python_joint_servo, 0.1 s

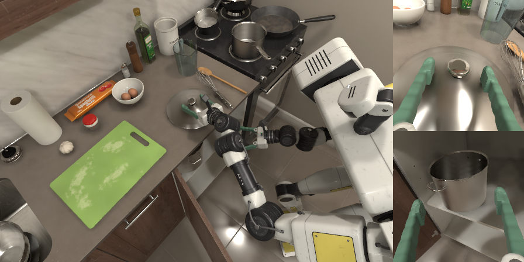R joints -10 -4 -18 140 28 -18 -17, 426 -287 608, 92 -22 -33, -24 -97 0, 124. L joints 88 -18 -61 77 -22 -44 50, 605 -378 795, 49 -80 -36, -86 -52 -1, 84. Torso joints 308. Camera 589 347 1622, 1 -57 -82, -100 6 -5
right.servo_j([-0.178, -0.073, -0.310, 2.443, 0.492, -0.316, -0.303])
right.gripper.move(0.124)
left.servo_j([1.540, -0.315, -1.063, 1.350, -0.383, -0.762, 0.865])
left.gripper.move(0.084)
torso.move(0.308)

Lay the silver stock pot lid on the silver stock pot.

right.servo_j([-0.178, -0.072, -0.310, 2.443, 0.491, -0.316, -0.302])
left.servo_j([1.550, -0.333, -1.066, 1.310, -0.368, -0.743, 0.855])
